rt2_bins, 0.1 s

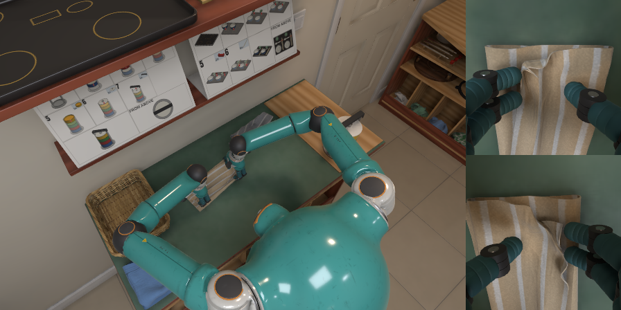R 498 -72 34, 18 3 -98, -97 -16 -18, 35, tips 0 -26 146, 12 25 146, -12 25 146. L 478 115 34, 17 2 -98, 97 17 18, 35, tips 0 26 145, 12 -25 147, -12 -25 147. Base. Camera -78 271 1148, 48 -29 -83, -55 -84 -3

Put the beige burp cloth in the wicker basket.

0 126 128 133 128 130 128 185 128 128 128 128 128 128 128 128 128 126 128 132 128 128 128 186 128 128 128 128 128 128 128 128 128 128 128 128
